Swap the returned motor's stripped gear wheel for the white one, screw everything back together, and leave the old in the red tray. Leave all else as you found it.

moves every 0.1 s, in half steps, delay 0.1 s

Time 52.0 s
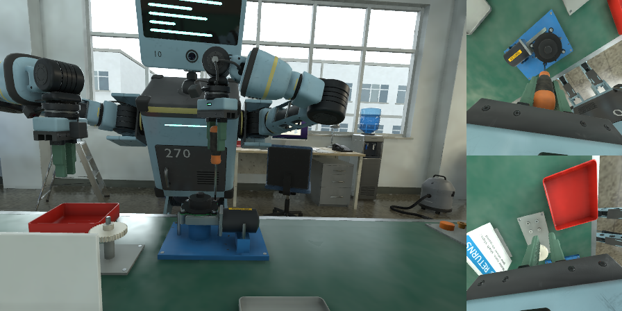C509 R406533382500600500497500600019e340485420 L491518405501600499431501572029e565483408

hold
hold
L500504500
L500498500e503488505
Le503488505
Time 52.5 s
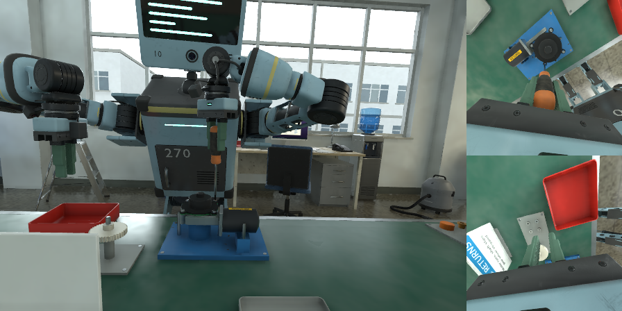C509 R406533382500600500497500600019e340485420 L491518405500600499431501573029e565482409

L499498502500500500500
hold
L500498500
hold
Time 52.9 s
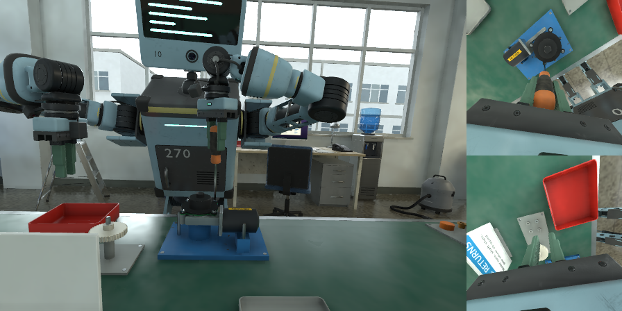C509 R406533382500600500497500600019e340485420 L491517405500600500431500573029e566482409

hold
hold
L502500499e505490505
L503500497e506484508
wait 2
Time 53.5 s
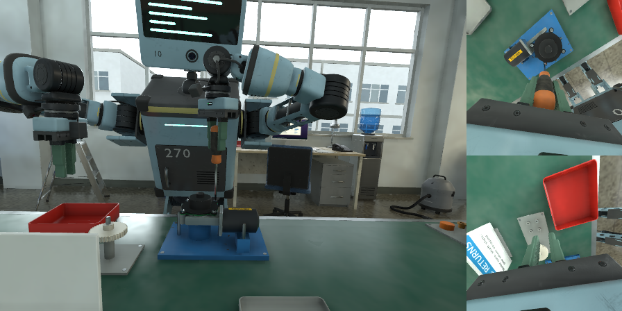C509 R407533382500600500497500600019e340485420 L492517405500600500431500573029e566480410

hold
L500502500
L500506500
L500510500
L500500500
